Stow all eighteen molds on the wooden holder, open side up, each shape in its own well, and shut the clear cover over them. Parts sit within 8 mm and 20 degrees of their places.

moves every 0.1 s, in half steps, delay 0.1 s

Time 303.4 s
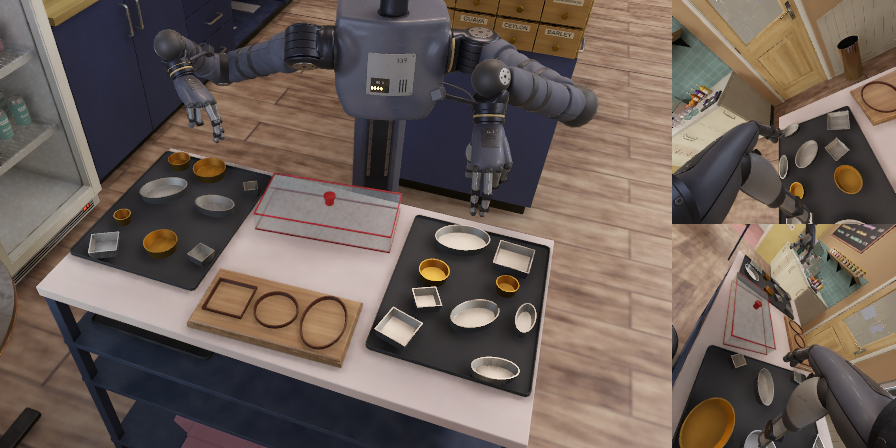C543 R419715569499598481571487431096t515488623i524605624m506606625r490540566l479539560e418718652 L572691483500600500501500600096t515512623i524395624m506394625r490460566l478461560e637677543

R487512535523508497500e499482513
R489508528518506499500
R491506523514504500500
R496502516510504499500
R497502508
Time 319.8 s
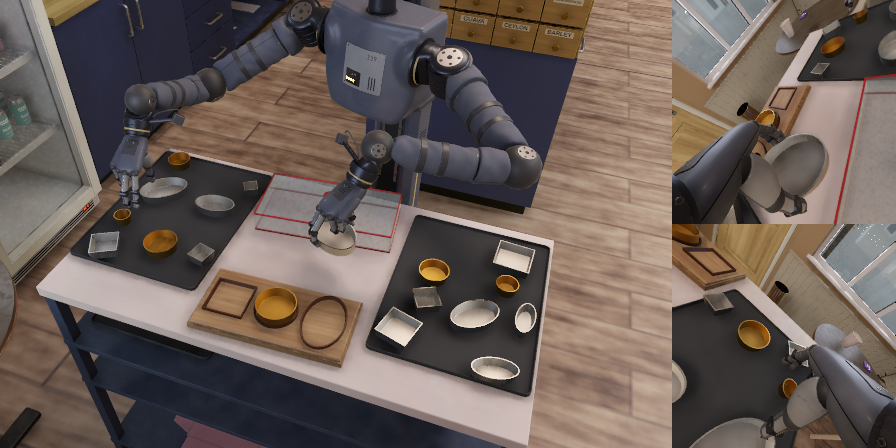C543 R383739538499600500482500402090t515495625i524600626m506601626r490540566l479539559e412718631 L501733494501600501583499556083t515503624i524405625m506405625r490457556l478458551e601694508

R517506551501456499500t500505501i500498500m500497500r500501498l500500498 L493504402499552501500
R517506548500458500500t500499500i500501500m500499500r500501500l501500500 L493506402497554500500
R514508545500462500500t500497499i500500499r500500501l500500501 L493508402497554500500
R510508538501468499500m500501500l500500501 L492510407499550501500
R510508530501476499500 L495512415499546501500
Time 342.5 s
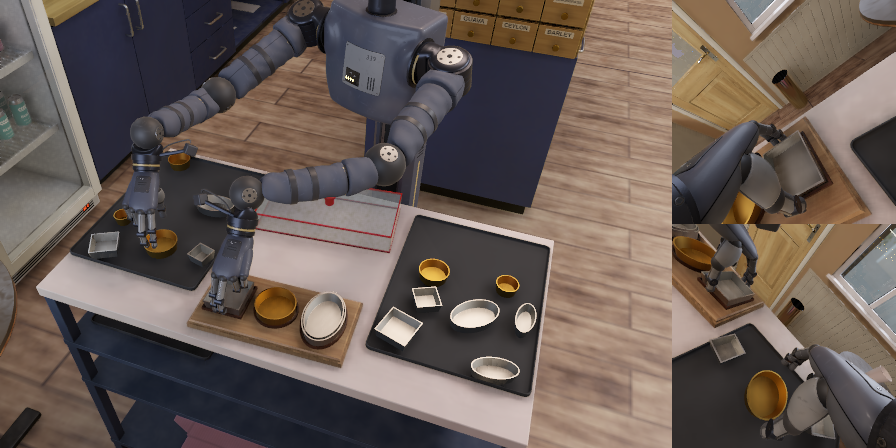C543 R398742506500600500494500400088t515495624i524598625m506598625r490540566l478539560e423710603 L446748464500600500528500596086t515503624i524401625m506402625r490457556l478458551e529700515

L501498501i499499500r500502507l501502506
L501486501r500501504
L500472500r500499504l500500503
L500458500r500500502l500500502
L500456500r500500502l500500502
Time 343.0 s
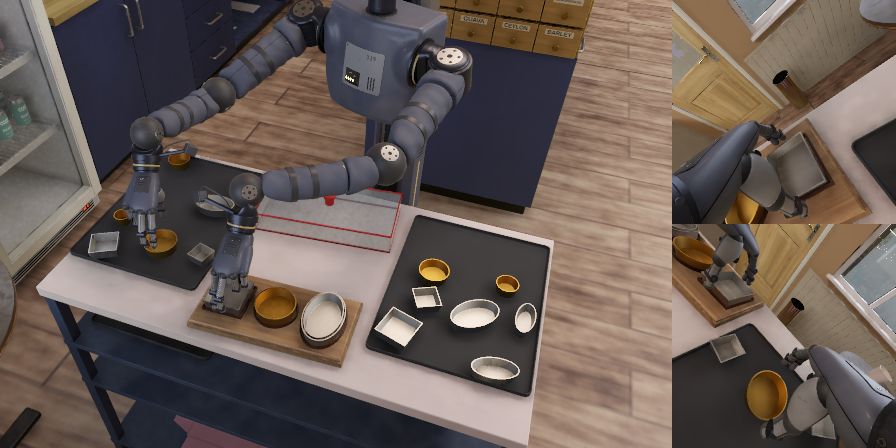C543 R398742506500600500494500400088t515495624i524598625m506598625r490540566l478539560e423710603 L446745464500600500528500596092t515507624i524399625m506399625r490459563l478460557e529699515

L500472500
Lr500501501
Lr500501501
L500500500l501501501
L503498500t500496501i500504500m500504500r500500501
L520494497500502500500t500494501i500502500m500502500l501500500
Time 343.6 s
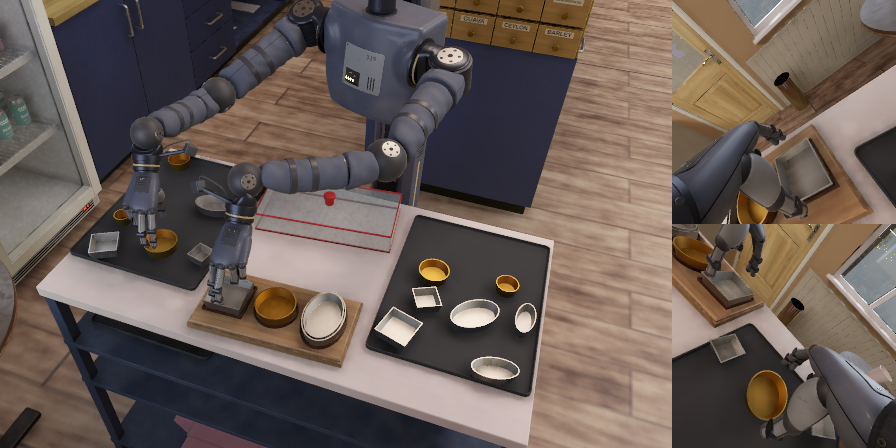C543 R398742506500600500494500400088t515495624i524598625m506598625r490540566l478539560e423710603 L446739463500600500528500596092t515507624i523399625m506399625r490460565l478461559e529696514

L541492493500504500500t500490502i500503501m500504500r500500498l500499498
L565492486500506500500t500499500i501500500m500501500r500501500l500499500e575504465
L584494482500510500500t500497500i500503500m500503500r500500499l500500499
L598494479500510500500t500503499i500501499m500501500r500500501l500501501
L603496479501510499500t500499500i500499500m500502500
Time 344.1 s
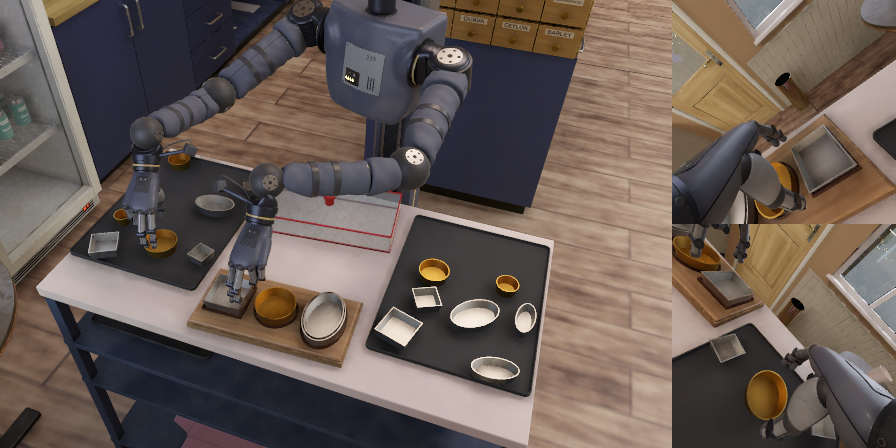C543 R398742506500600500494500400088t515495624i524598625m506598625r490540566l478539560e423710603 L458737461500600499533501594082t515501625i524403626m506403625r490460565l479460559e544697507

L606498479501512499500t500503500i500499500m500499500r500500501
L606500479503512500500t500502500
L606500479501512501500m500499500e605496495
L606502479500512500500e603492502
R500500503 L606504479500512500500e599492509
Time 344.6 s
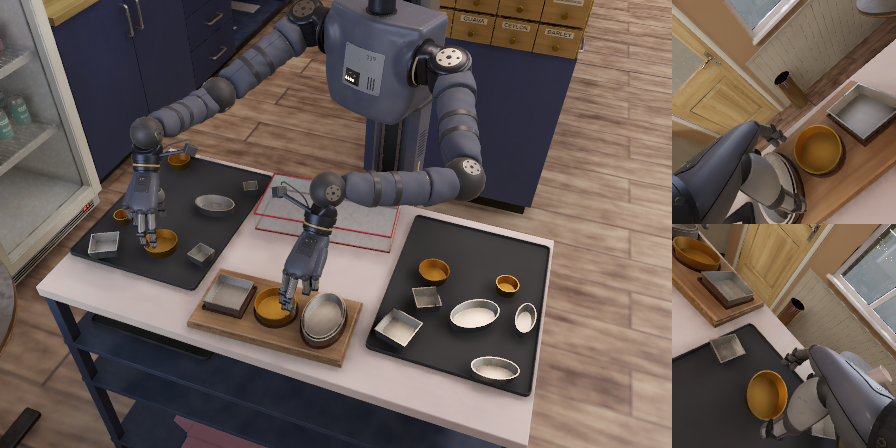C543 R398742506500600500494500400088t515495624i524598625m506598625r490540566l478539560e423710603 L487737455500600500542500591084t515503625i524403626m506404625r490460566l478461559e574699503

L603506479501510499500
L605508478501510499500
L603508479500512500500
L599510481500510500500
L589510482500508500500
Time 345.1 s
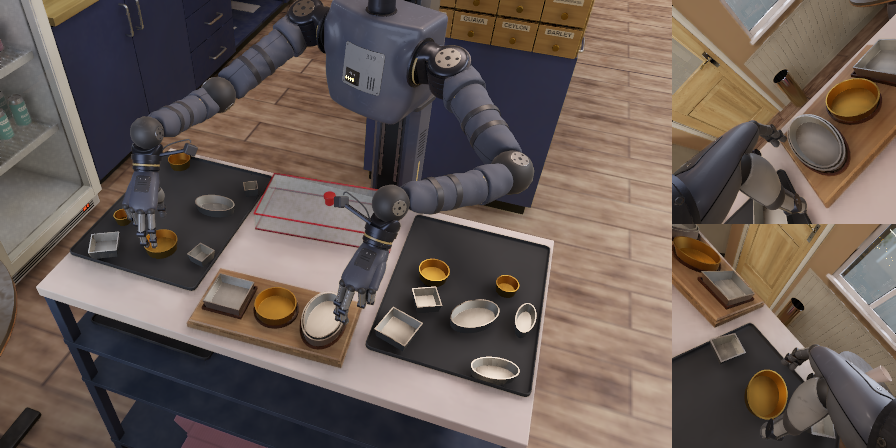C543 R397742507500600500494500400088t515495624i524598625m506598625r490540566l478539560e423710604 L515739449500600500552500585084t515503625i524404626m506404625r490460566l478461559e600697508

L575510485500508500500
L561510488500508500500
L544508490
L530508493500502500500
L514506497
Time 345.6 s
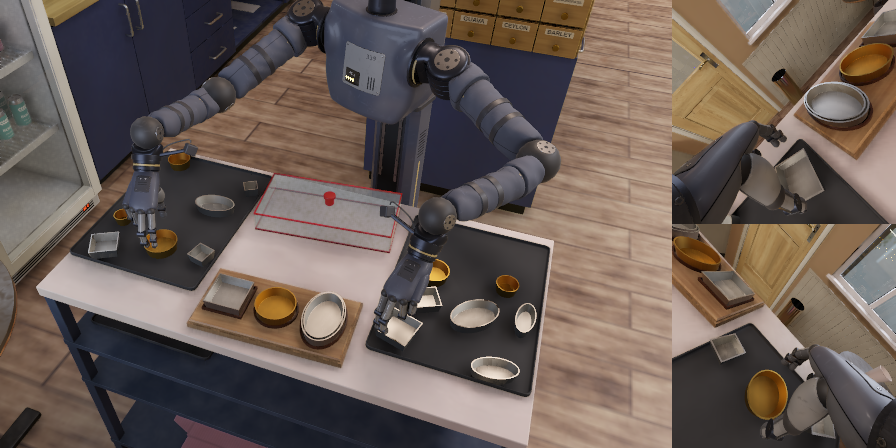C543 R398742507500600500494500400088t515495624i524598625m506598625r490540566l478539560e423710604 L534741445500600499558500582084t515503625i524404626m506404625r490460566l478461559e613694513

hold
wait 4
L499498501
hold
L499500501
hold
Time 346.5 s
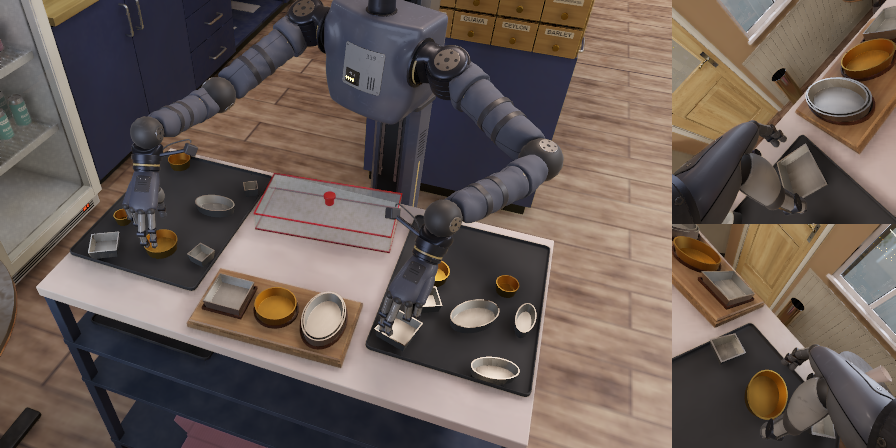C543 R398742507500600500494500400088t515495624i524598625m506598625r490540566l478539560e423710604 L536742445500600499558501581084t515503625i524404626m506404625r490460566l478461559e614694514

hold
L503516500
L504530499501502499500
L504536499
L504534499
L503526500
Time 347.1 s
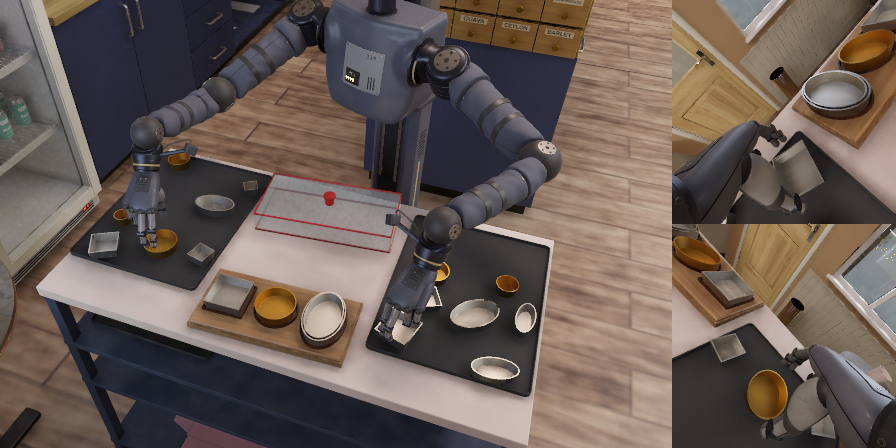C543 R398742507500600500494500400088t515495624i524598625m506598625r490540566l478539560e423710604 L536747445501600500559500581084t515503625i524403626m506404625r490460566l478461559e614695514

L500516500t500498500i500503500m500504500
L500510500t500497500i500504500m500505500
Lm500505500
Lt500497500i500504500m500505500
Lm500505500
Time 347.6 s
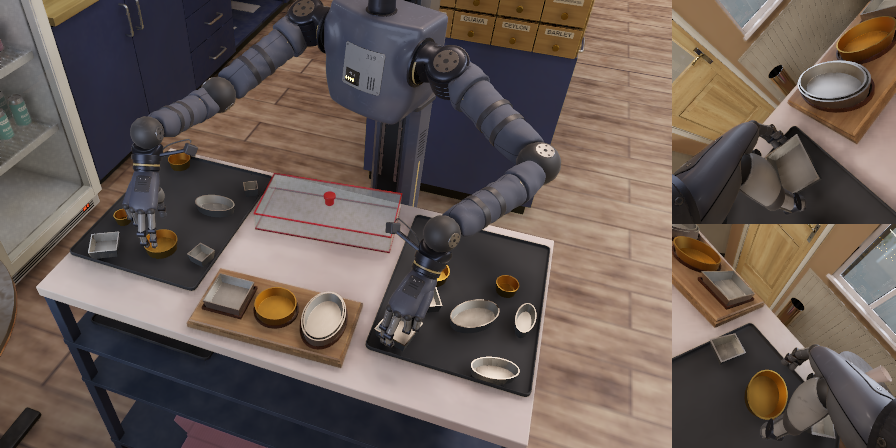C543 R398742507500600500494500400088t515495624i524598625m506598625r490540566l478539560e423710604 L537752445501600500559500581077t515500625i524407626m506408625r490460566l478461559e613697514

Lt500497500i500504500m500505500
Li500504500m500505500
Lt500502500m500499500
L499496501i500504500m500499500
L499482501t500499500i500499500m500501500
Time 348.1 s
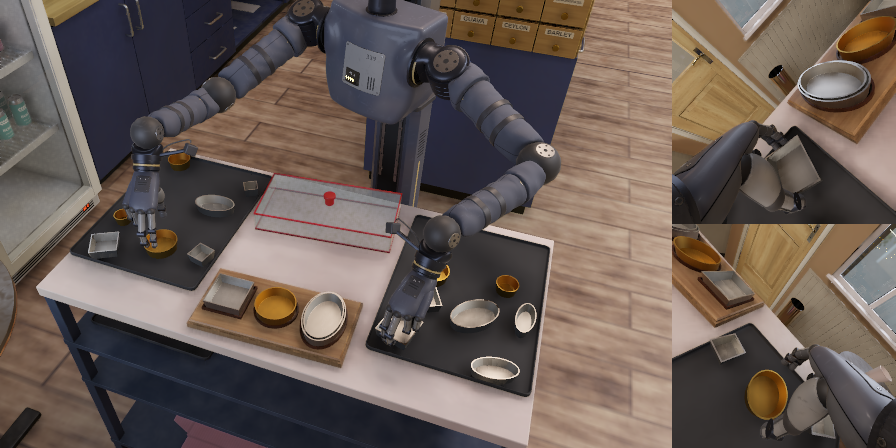C543 R398742507500600500494500400088t515495624i524598625m506598625r490540566l478539560e423710604 L537752445501600500559500581073t515500625i524412626m506412626r490460566l478461559e614697514

L500464500t500493500i500501500m500504499r500500499l501499499
L500448500t501488500i500503500m500506499r500500497l501500497e503480497
L500442500t500488500i500505500m500507499l501499497e504480499
L500460500i500506500m500507500r500500497e500488497
Lm500508500r500500497l501499498
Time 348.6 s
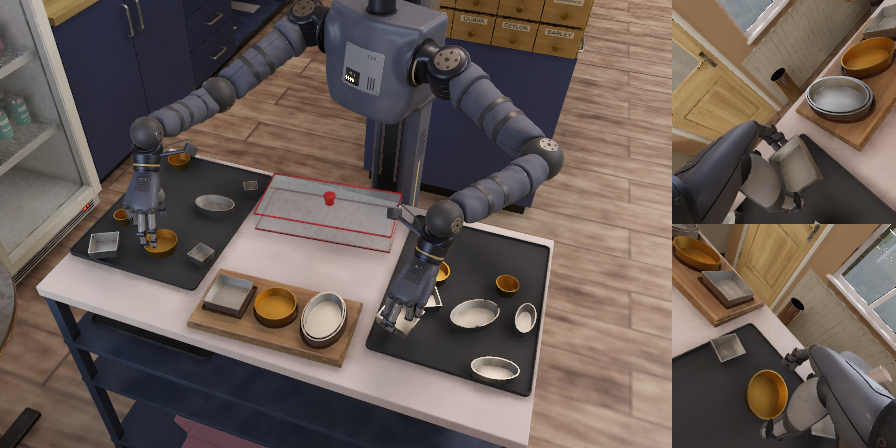C543 R398742507500600500494500400088t515495624i524598625m506598625r490540566l478539560e423710604 L537741445500600500559500581070t515497624i524413626m506413625r490460563l479461557e614693514

Li499506500m500508499l500500498
Lt500489501r500500497l500500498
hold
Lt500488500i500505500r500499497l500499498
hold
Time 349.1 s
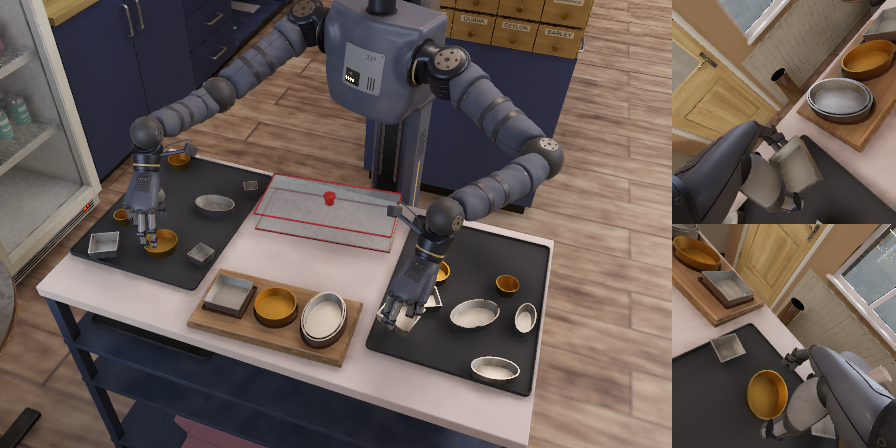C543 R398742507500600500494500400088t515495624i524598625m506598625r490540566l478539560e423710604 L537740445501600500559500581069t515499625i523414626m506414625r490460559l479460554e614693514

hold
Lr500499498l500499498
L499498501
L483490506500498500500
L463482508500496500500r499499499
L438480511499494499500
L419480515497492497500
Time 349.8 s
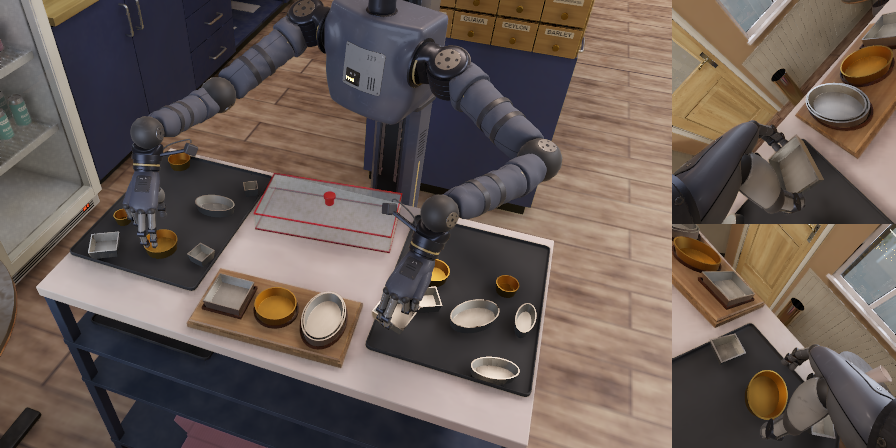C543 R398742507500600500494500400088t515495624i524598625m506598625r490540566l478539560e423710604 L533739446501600500558499582069t515498624i524414626m506414625r490459556l478458551e612694513

L404482519497490494500
L395482519497490494500
L391486521499490496500e407502471
L392490522497488497500
L392492522496488496500
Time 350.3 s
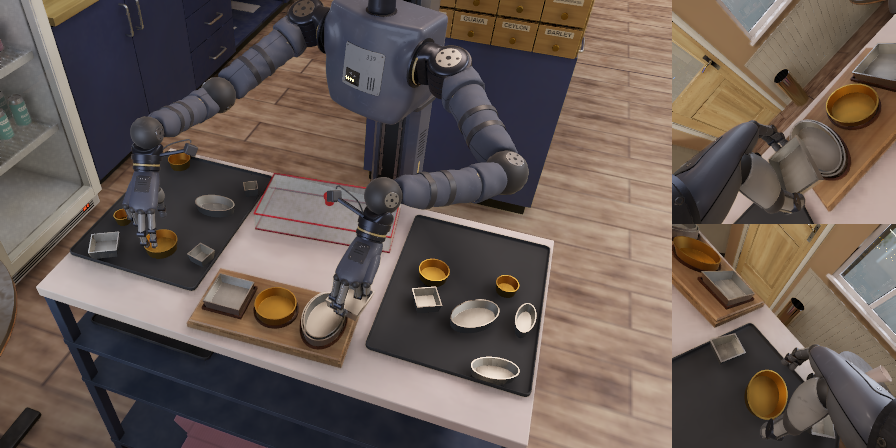C543 R398742507500600500494500400088t515495624i524598625m506598625r490540566l478539560e423710604 L507734450504600499550499586069t515498624i524414626m506414625r490458556l478458551e591696505

L392494522496490496500
L391496521497490497500
L392500522497490497500
L392502522496490496500
L392504522496490496500
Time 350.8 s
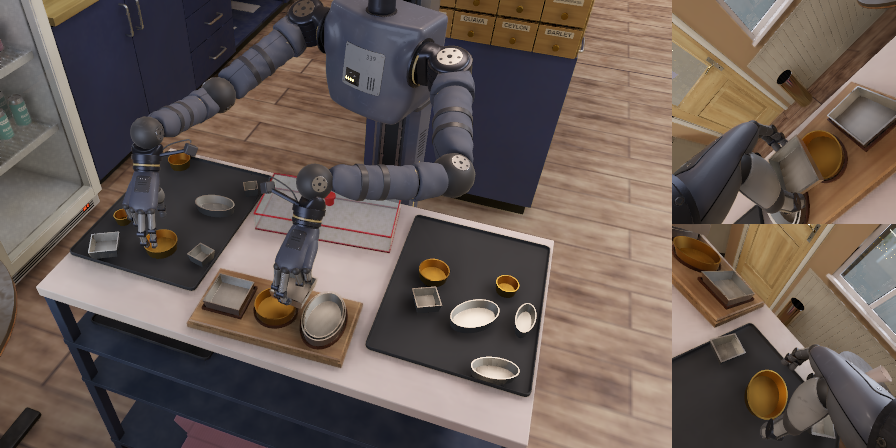C543 R398742507500600500494500400088t515495624i524598625m506598625r490540566l478539560e423710604 L478733456508600497541500591069t515498624i524414626m506414625r490458556l478458551e562697503

L397506521497490497500e387482530
L407510519497490497500
L422510515497492497500
L438510514497494497500
L456512510497496500500
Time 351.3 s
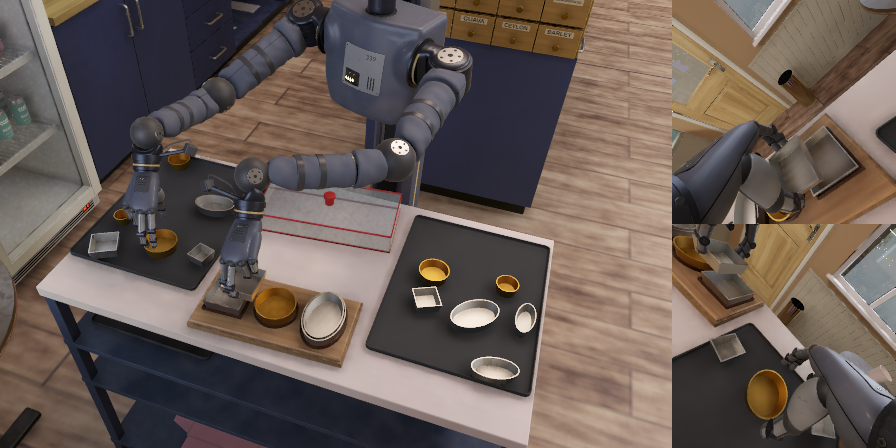C543 R397742507500600500494500400088t515495624i524598625m506598625r490540566l478539560e423710604 L452735461512599496532500595069t515498624i524414626m506414625r490458556l478458551e532693512

L470510504
L487506501
L496500501500500500500
hold
hold
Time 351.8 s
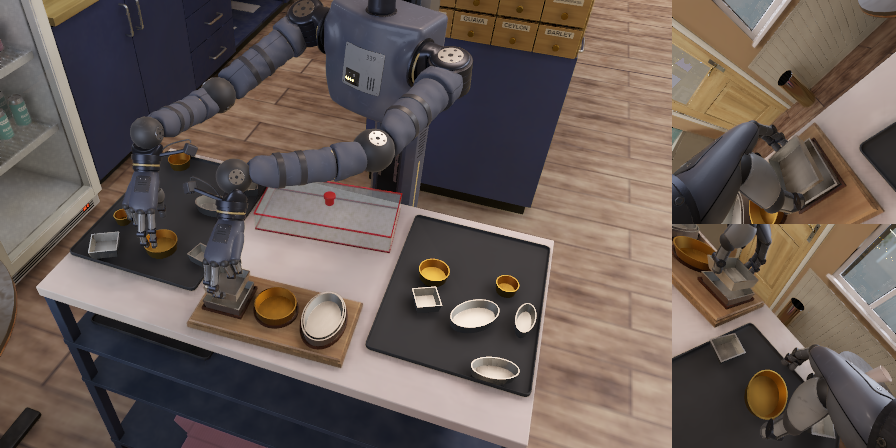C543 R397742507500600500494500400088t515495624i524598625m506598625r490540566l478539560e423710604 L445738463513599495531501595069t515498624i524414626m506414625r490458556l478458551e523692518

R501514499 L500510500499500501500
R504530496 L500522500
R504536496 L501526501
R500532497 L500524500499500499500
R500524500 L500518500
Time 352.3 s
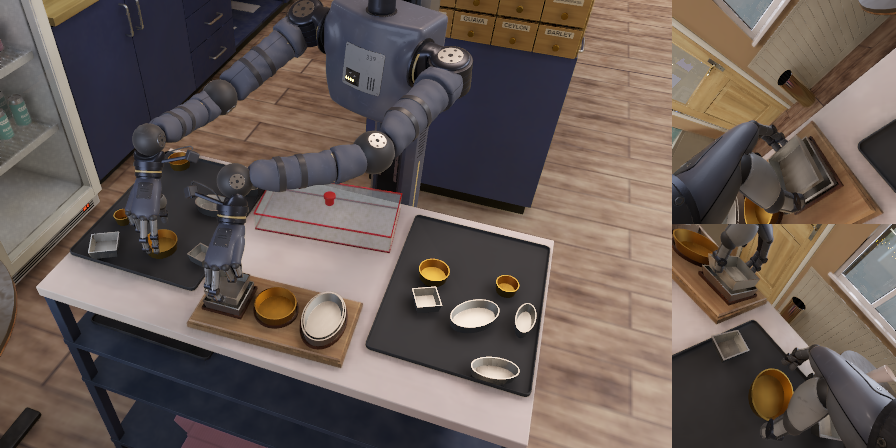C543 R398747506500600500494500400088t515495624i524598625m506598625r490540566l478539560e424712603 L445741463512599494531502595069t515498624i524414626m506414625r490458556l478458551e523694518

R500516500t500504500i500495500m500496500 L500510503t500491501i500503500m500505500r500499500
R500510500t500505500m500495500 L501506501t500497500i500501500m500502500
Rt500505500i500495500m500495500 Lt500501500i500499500m500499500r500501500
Rt500505500i500495500m500495500 Lt500502500i500498500m500498500r500501500
Rt500505500i500495500m500495500 Lt500503500i500496500m500497500
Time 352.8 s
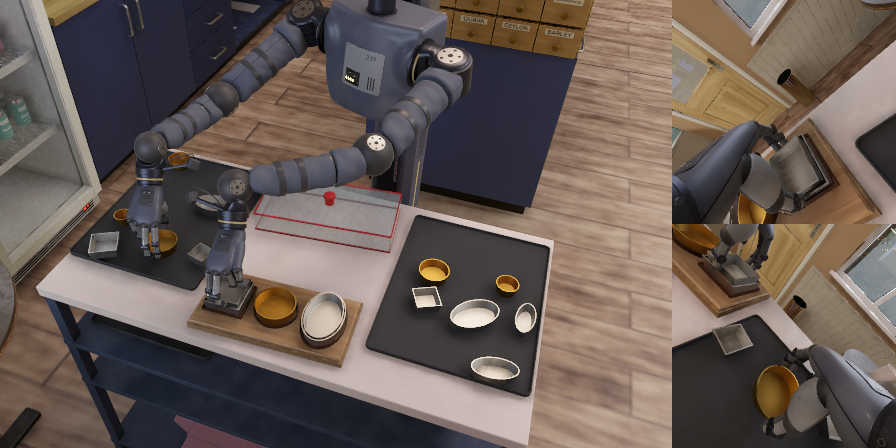C543 R398752506500600500494500400079t515500624i524593625m506594625r490540566l478539560e425714603 L445744463513599494531502595071t515500624i524413626m507413625r490458556l478458551e522696519

Rt499500500i500499500m500495500 Lt500504500i500495500m500496500
Rt500502500i500499500m500499500 L500496500i500493500m500493500r500501504l500502504
Rt500508501i499497501m500498500r500500499l501500499 L500486500t500500501m500494500r500501503l500501503
R501496501t501513501i499494501m500497500r500500497l501500497 L500472500t500499500r500501507l501502506
R501482501t501514501m500495500 L500458500t500498500
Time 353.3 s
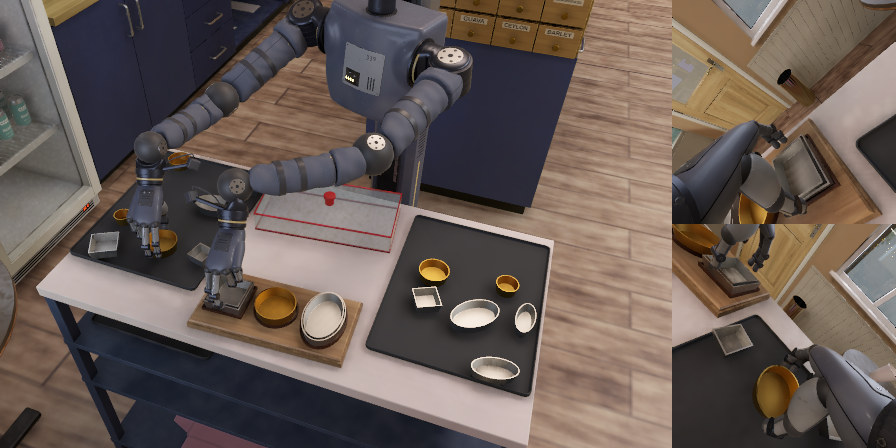C543 R398752506500600500494500400075t515501624i524591625m506591625r490540566l478539560e425714603 L445743463513599494531502595083t515504624i524405626m507406625r490459559l478460554e522695519

R500464500t500512500i500493500r500500497 L501454501l500500503
R500450500r500500497l501501497 L501472501r500500502l500500502
R500444500 L500490500r500500502
R500444500r500500497 Lr500500502
R500452500r500501497l500500498 Ll501500501
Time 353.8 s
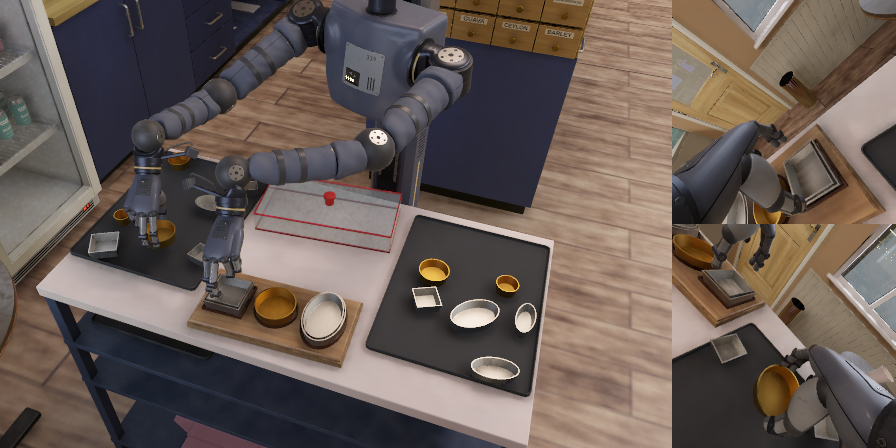C543 R398742506500600500494500400073t515503624i524591625m506591626r490540561l479540555e424710603 L445735463513599494531502595082t515502624i524405626m507405625r490460565l478461558e523692518

R500472500
R501490501t501512500r500501497l500500498
hold
hold
Rr500501499l500501499
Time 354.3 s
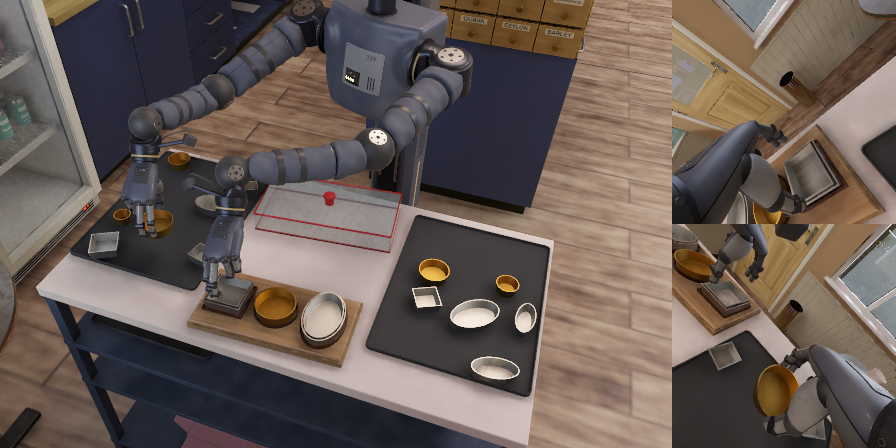C543 R398735506500600500494500400073t515503624i524591625m506591626r490541557l479540552e423707602 L445735463513599494531502595082t515502624i524405626m507405625r490460566l479461559e522692518

B500500509
B500500525
R503500497r499501499l500501499 L506500497 B500500543
R506498494 B500500557
R507498496 L507500496501498501500 B500500564
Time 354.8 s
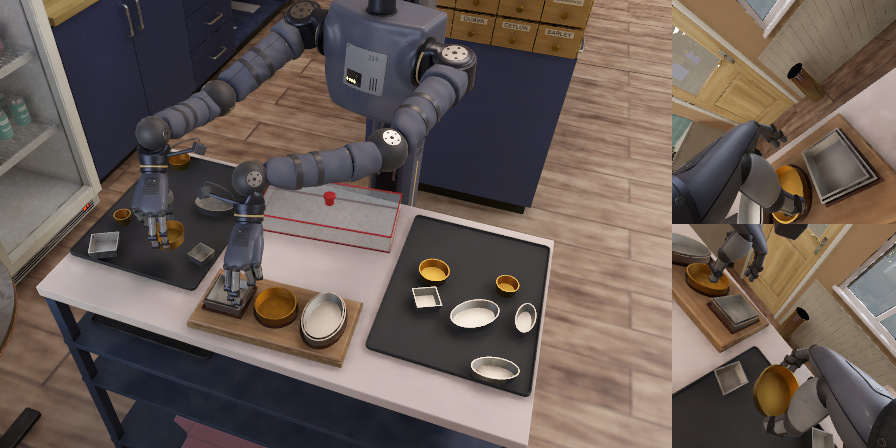C543 R409736494501600500502500400073t515503624i524591625m506591626r490542556l478541551e425707595 L460735455514599495522502598082t515502624i524405626m507405625r490460566l479461559e530692517

R504498499 B500500565
L500498503 B500500560
R497498503499500501500 B500500551
B500500537
B500500519
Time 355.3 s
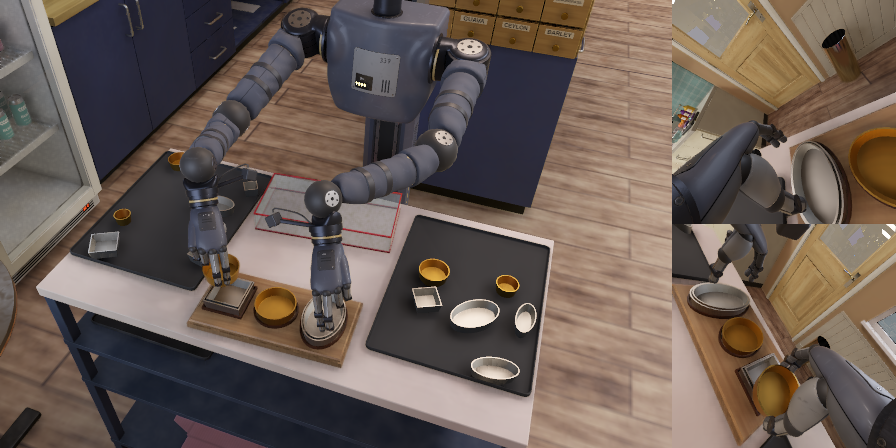C543 R444735469500600500524500403073t515503624i524591625m506591626r490542556l478542551e437707570 L502735442514599498499502600082t515502624i524405626m507405625r490460566l479461559e557692518

R494500503 L496498501
L491498503
hold
L500500500
hold
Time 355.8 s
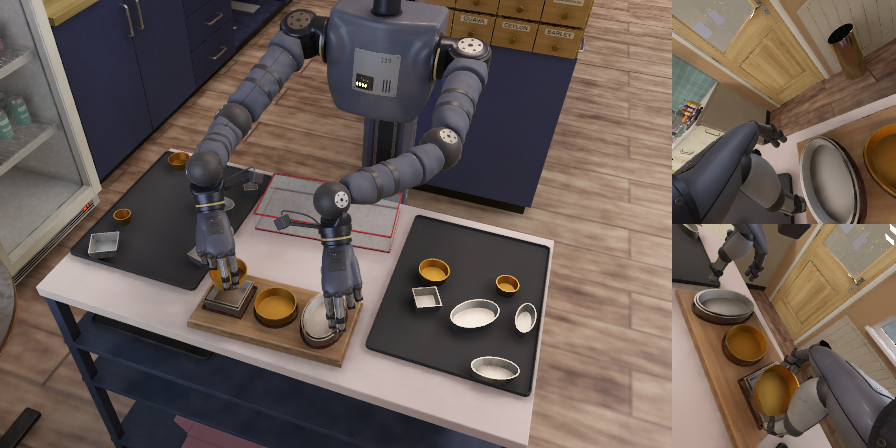C543 R446736468500600500526500403073t515503624i524591625m506591626r490542556l478542551e438708567 L504735442514599499497502600082t515502624i524405626m507405625r490460566l479461559e560692519

L501500501500502500500
Rt502511500i499493500r500501500 L499500501
hold
hold
L503500503t500499500m500501500
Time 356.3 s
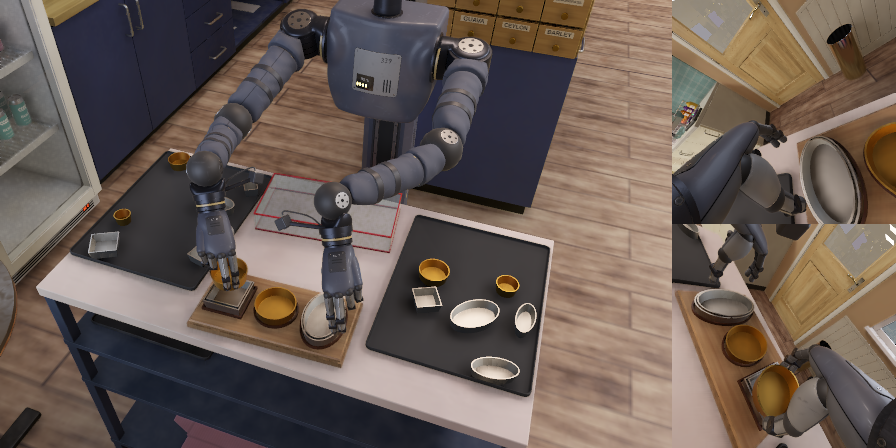C543 R446736468500600500526500403073t516503624i524591625m506591626r490543556l478542551e438708567 L504735442514599499498502600082t515502624i524405626m507405625r490460566l479461559e560692519

L515496513501508501500t500496501
R504498499500502500500 L534494526503516503500t500491501i499503500m500504500r500500498l500500498
R523496492500514500500 L558496541504524504500t500499500i500501500m500501500r500500501l500500501
R547494479500528500500t500512501 L573500554504530504500r500500501l500500501
R572498468500542500500 L585502563506534506500r500500501
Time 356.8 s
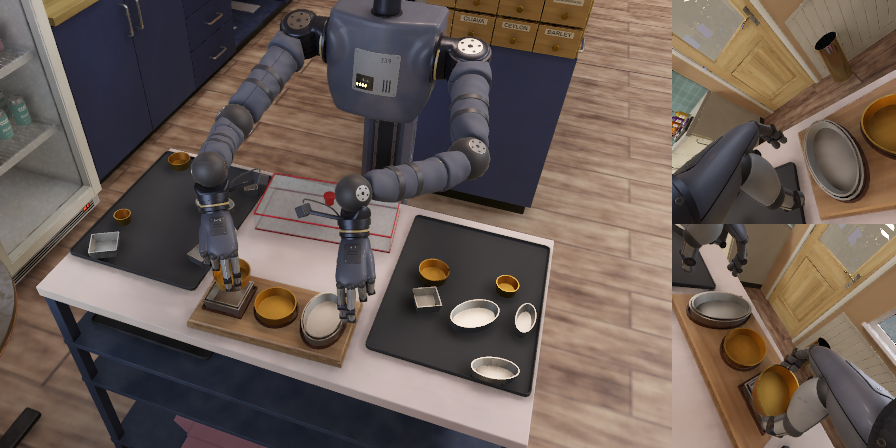C543 R449735466500600500519500402073t516503624i524591625m506591626r490543556l478542551e439708566 L513735449512599498512500599075t515497625i524406626m507407625r490460566l479461559e575696516

R588500461500552500500 L589504570506538506500e644522518
R582504464500552500500 L590508571506538506500t500501500e641512529
R568506469499546501500 L589510570506540506500t500501500
R548508478499536501500 L589510570506540506500
R531506486500524500500 L587512568504538507500
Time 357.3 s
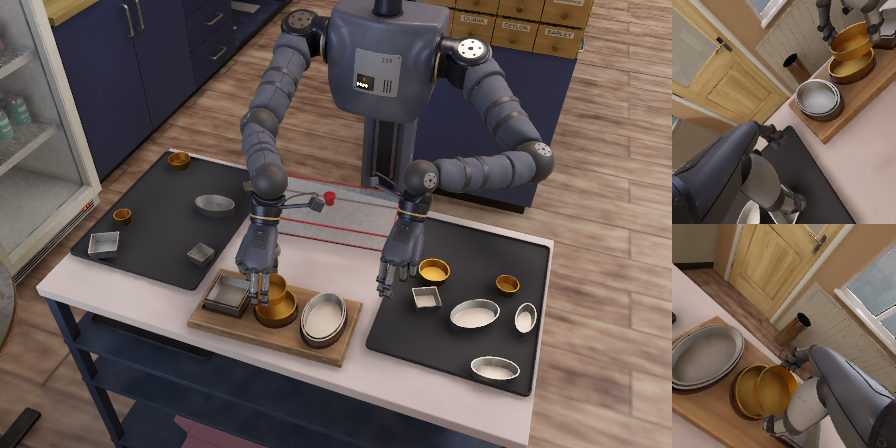C543 R469736457500600500476500403073t516503625i524591625m506591626r490543556l478542551e455706558 L536737467506600498545499589079t515500624i524406626m507406625r490460566l479461560e613701522

R514504494500512500500e514486492 L582514566503536506500
Rt499512500 L576516560503534506500
R497498500 L563514550504530504500
L551514540503524503500
R500500500 L535512527501516504500
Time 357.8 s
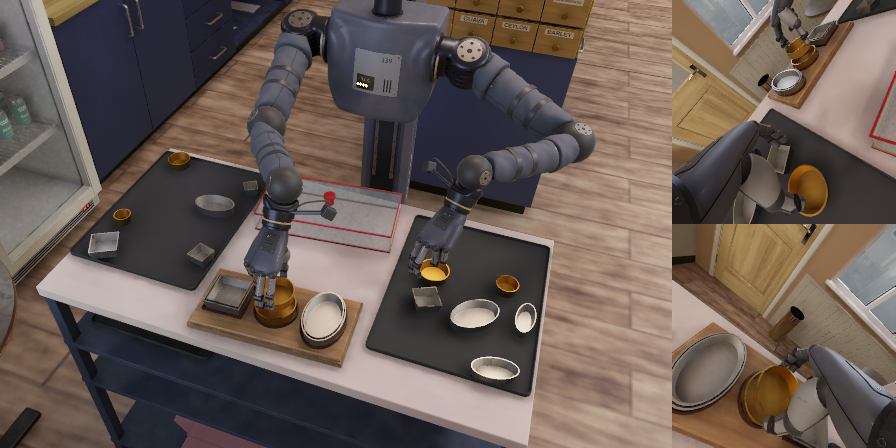C543 R472737456500600500468500405073t515503625i524591625m506591626r490543556l478542551e460703556 L556740482501600499570499571079t515500624i524406626m507406625r490460566l479461560e641699538

L524510519501512501500
L513506510
hold
hold
hold
hold
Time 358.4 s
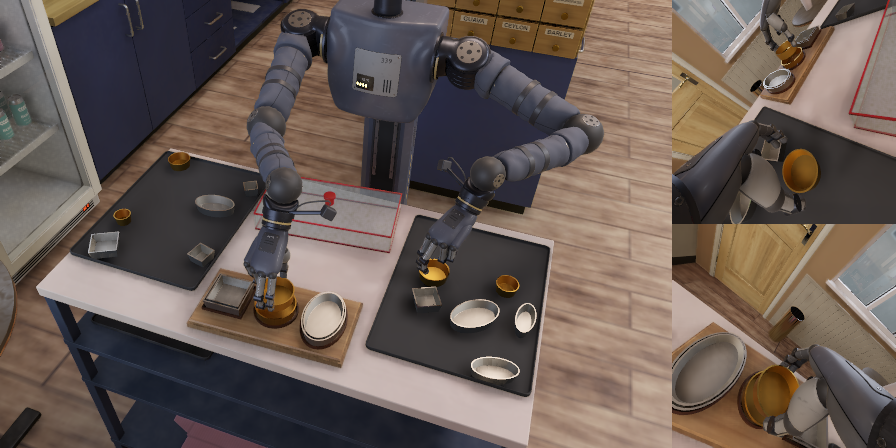C543 R472737456500600500469500405073t515503624i524591625m506591626r490543556l478542551e460703556 L561742486501600500575500566079t515500624i524406626m507406625r490460566l479461560e647697544

hold
hold
R501498499
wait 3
R497512503 L499514501
R497524503e489504503 L497530500
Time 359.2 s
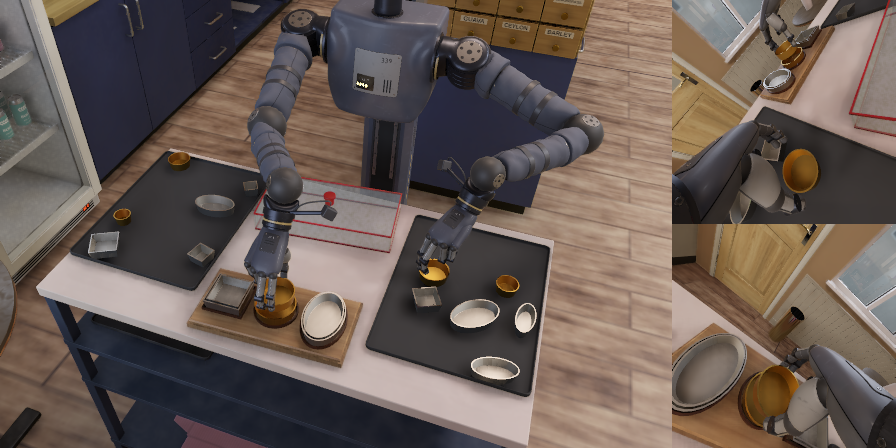C543 R472737455500600500469500405073t515503624i524591625m506591626r490543556l478542551e460703556 L561742486501600500575500566079t515500624i524406626m507406625r490460566l479461560e646697544

R496528501e489502503 L497536500
R497524500 L497532500
R500520503 L500526500
R501514501t501509500i500495500m500496499 L501518501t500496500i500503500m500504500
R500506500t500503500i500498500m500499500 L501510501t500495500i500504500m500505500
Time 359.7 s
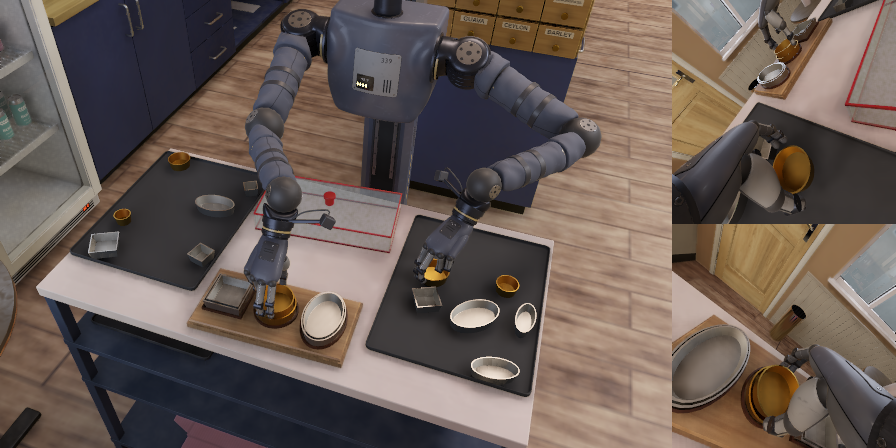C543 R471743456500600500468500405073t515503624i524591625m506591626r490543556l478542551e459704557 L560750486501600500575500566079t515500624i524406626m507406625r490460566l479461560e646700544

Rt500499500i500501500m500501500
R500500500t500498500i500502500m500502500 Lt500495500i500504500m500505500
Rt500497500i500504500m500504500 Lt500495500i500504500m500505500
Rt500496500i500505500m500505500 Li500504500m500505500
R501498501t500495500i500506500m500505500r500498503l500499504 Lt500501500i500504500m499500500
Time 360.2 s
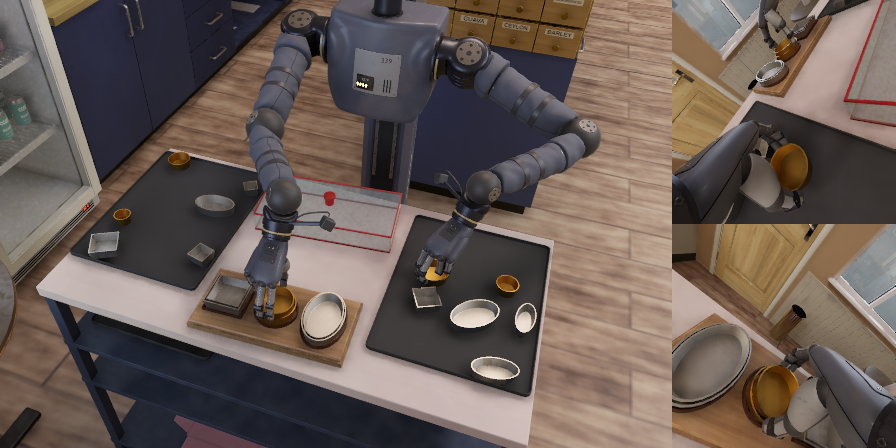C543 R471744456500600500469500405078t515500624i524593625m506593625r490543556l478542551e459705557 L560752486501600500575500566067t515494624i524412626m507413625r490460566l479461560e646700544

R501486501r500497504l500499503 Lt500501500i500504500m500499500
R499472501m500502500r500498506l501498506 L500496500t500497500i499500500m500501500
R499458501l500500503 L500482500t500490500i500501500m500504499r500500498l500500498
R499456501r500500502l500500503 L500464500t501486500i499503500m500506499r500500497l501500497
R500470500r500500502l500500502 L500448500i500505500m500506499
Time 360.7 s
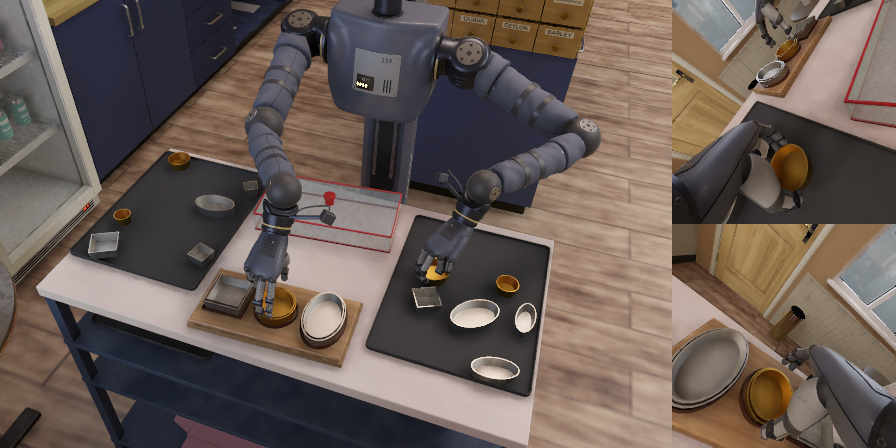C543 R471739456500600500469500405089t515495624i524599625m506598625r490540562l478540556e458703557 L560750486500600500575500566065t515494624i524413626m506414625r490460566l479461560e646699544

Rr500500502 L499444501t501488500i500506500m500507500r500500497l501499497
L500462500r500500497
Rr500500502l501500501 L500488500501500501500l500500498
Rr500500502 L500498500i499506500m500507499r500500497l500500498
Rl501500501
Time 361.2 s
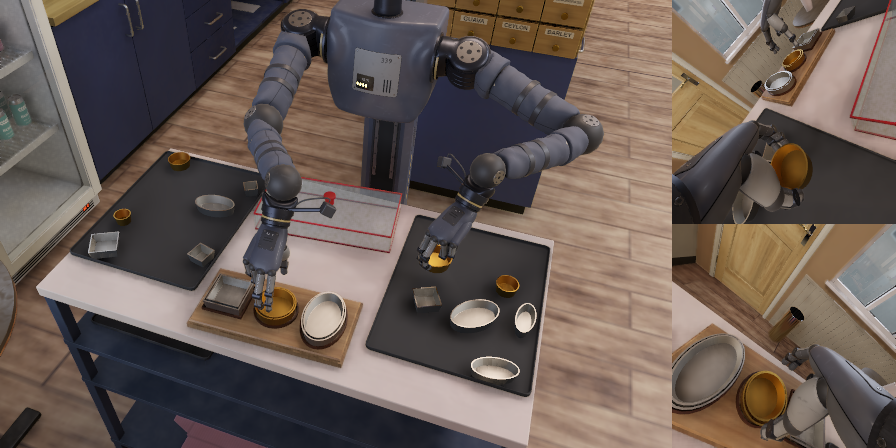C543 R471736456500600500469500405089t515495624i524599625m506598625r490540564l478540558e458701556 L560740486500600500575500566063t515492625i524414626m506414626r490460561l479460555e646697544

R497496503t500505500i500495500m500496500l500499501 L497498500r500499497l500499498
R490486516t500506500i500494500 L487496496
R480474531i500494500m500495500 L475492491500498500500t500488500r500499498l500499498e479504479
R470462549501498499500t500505500i500495500m500495500 L456490487500496500500e469506469
R460452565501496499500t500504500m500495500 L444490483499496499500
